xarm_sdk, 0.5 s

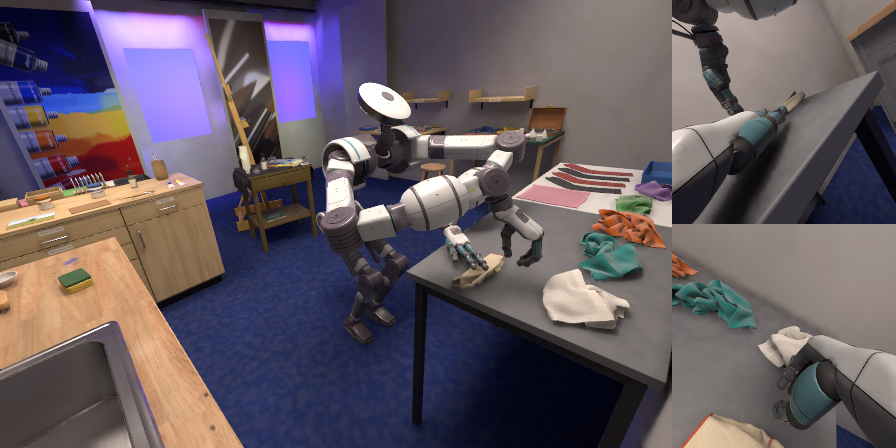R 815 -148 891, -14 11 -98, 99 6 -13, 20, tips 22 38 153, 30 78 155, 6 78 154. L 636 -126 748, 37 -22 -91, -78 46 -42, 35, tips 73 -128 92, 38 -177 119, 6 -190 125. Base. Camera 1107 -1068 1407, -72 57 -41, 65 76 -8
right.set_servo_cartesian([814.6, -148.2, 891.0, -172.5, -6.7, 92.6])
right.set_gripper_position(143)
right.move_thumb(21.6, 37.7, 153.4)
right.move_index(29.8, 78.1, 154.9)
right.move_middle(5.6, 78.3, 154.3)
left.set_servo_cartesian([635.6, -126.0, 748.0, -154.9, -0.1, -120.3])
left.set_gripper_position(252)
left.move_thumb(72.9, -127.9, 91.9)
left.move_index(37.8, -177.0, 119.3)
left.move_middle(6.3, -190.1, 125.0)
base.move(0.0, 0.0, 0.0)

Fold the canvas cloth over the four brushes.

right.set_servo_cartesian([815.1, -148.6, 891.5, -172.6, -6.7, 92.6])
right.set_gripper_position(147)
right.move_thumb(21.6, 37.5, 153.6)
right.move_index(29.7, 78.0, 155.0)
right.move_middle(5.7, 78.5, 154.9)
left.set_servo_cartesian([635.9, -126.0, 747.7, -154.9, -0.1, -119.9])
left.set_gripper_position(247)
left.move_thumb(72.6, -128.0, 91.9)
left.move_index(37.7, -176.7, 120.3)
left.move_middle(6.1, -189.3, 125.9)
